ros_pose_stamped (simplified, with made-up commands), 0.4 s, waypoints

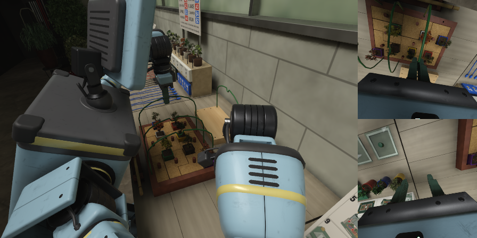R 413 -299 191, 0 0 -100, 2 100 0, 51. L 351 141 246, 0 -1 -100, 2 100 -1, 4. Base. Camera 224 -518 601, 21 80 -56, 95 -30 -8
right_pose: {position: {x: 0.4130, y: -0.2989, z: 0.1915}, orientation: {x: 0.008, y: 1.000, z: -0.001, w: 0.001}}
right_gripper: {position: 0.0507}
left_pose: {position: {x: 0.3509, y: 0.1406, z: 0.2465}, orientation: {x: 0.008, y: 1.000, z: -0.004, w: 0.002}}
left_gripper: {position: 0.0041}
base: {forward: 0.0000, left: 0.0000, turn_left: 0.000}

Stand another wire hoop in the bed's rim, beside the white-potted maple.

right_pose: {position: {x: 0.4129, y: -0.2989, z: 0.1914}, orientation: {x: 0.008, y: 1.000, z: -0.001, w: 0.001}}
left_pose: {position: {x: 0.3500, y: 0.1429, z: 0.2391}, orientation: {x: 0.008, y: 1.000, z: -0.004, w: 0.002}}
left_gripper: {position: 0.0001}
base: {forward: -0.0001, left: 0.0000, turn_left: 0.000}
